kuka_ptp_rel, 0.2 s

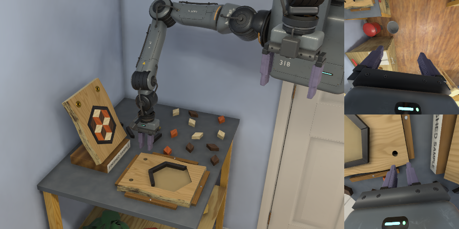R joints 30 92 -79 106 -39 -10 -93, 254 -532 914, 5 1 -100, 21 -98 0, 28. L joints 147 -5 -139 65 -77 72 141, 530 72 1472, 0 0 -100, 0 100 0, 94. Torso joints 745. Base. Camera 1312 288 1839, -72 -48 -50, -56 83 2

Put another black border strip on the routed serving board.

R: PTP_REL {A1 -3.87, A2 5.30, A3 -4.65, A4 -0.65, A5 10.67, A6 3.63, A7 6.54}
R: GRIP(28.1)
